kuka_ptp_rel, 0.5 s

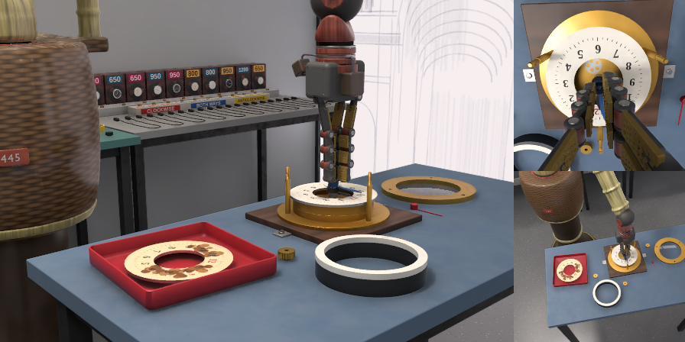R joints -49 39 33 72 0 35 33, 455 487 87, 0 0 -100, -27 96 0, 9. Torso joints 404. Camera 1341 -67 334, -88 41 -23, 43 91 -1

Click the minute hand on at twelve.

PTP_REL {A1 -0.05, A2 0.52, A3 0.05, A4 -0.31, A5 -0.02, A6 -0.24, A7 1.81}
GRIP(9.5)
